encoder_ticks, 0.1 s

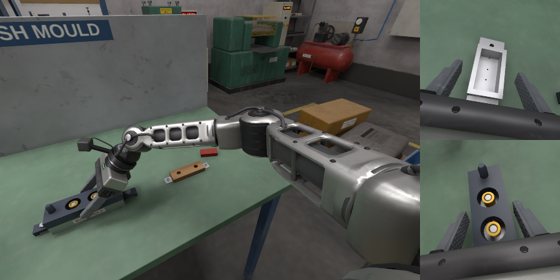R joints 77 17 -93 69 -59 44 -58, 522 81 924, 1 76 -65, 100 -1 1, 70. L joints 14 44 -3 104 -136 62 5, 547 360 938, 76 -11 -64, -14 -99 0, 84. Torso joints 429. Base. Camera 116 -44 1318, 70 -41 -58, -50 -86 0
2923,2243,993,2830,1381,2545,1388,70,2204,2549,2017,3233,500,2751,2101,84,429,0,0,2048

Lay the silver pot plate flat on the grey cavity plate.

2923,2243,993,2830,1381,2545,1388,70,2220,2527,1994,3192,479,2724,2091,84,429,0,0,2048
